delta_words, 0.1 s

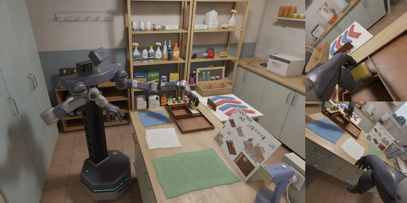R -256 724 1171, 0 100 0, 99 0 17, 68, tips 15 6 124, 21 88 126, 4 88 125, -12 89 122, -28 91 109. L 373 834 1587, -1 100 0, -96 -1 -26, 44, tips 15 -16 124, 21 -75 125, 4 -75 125, -12 -76 122, -27 -71 109. Base. Camera 927, 0 45 90, 100 -1 0

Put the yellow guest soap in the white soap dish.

R right 0 close 1t500500500m500500500r500500500l500500500 L right 15 down 13 away 29 cw 1 close 15t500488498i500506500m500504499r500500500l500500500 B500500500
